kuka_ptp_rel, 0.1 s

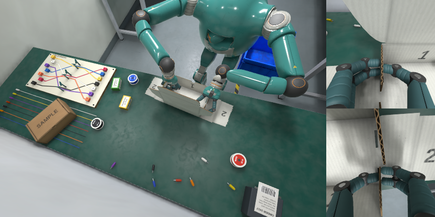R joints 121 57 -87 95 -78 83 -32, 525 -122 19, -7 -1 -100, 8 -100 0, 1, tips 0 -10 127, 12 8 131, -12 8 128. L joints 98 59 -75 126 -158 86 5, 588 113 36, 83 -1 -56, 0 -100 1, 0, tips 0 9 128, 12 -7 128, -12 -6 131. Torso joints 347. Base. Camera 913 165 824, -28 -30 -91, -52 85 -12

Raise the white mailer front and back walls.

R: PTP_REL {A1 1.07, A2 1.30, A3 0.73, A4 1.78, A5 -0.41, A6 0.23, A7 0.87}
R: GRIP(12.7)
R: SET_thumb({thumb_x 0.0, thumb_y -5.9, thumb_z 0.6})
R: SET_index({index_x 0.0, index_y 6.7, index_z -0.5})
R: SET_middle({middle_x 0.0, middle_y 5.3, middle_z 0.2})
L: PTP_REL {A1 -0.01, A2 0.00, A3 0.00, A4 0.05, A5 -0.02, A6 0.04, A7 0.02}
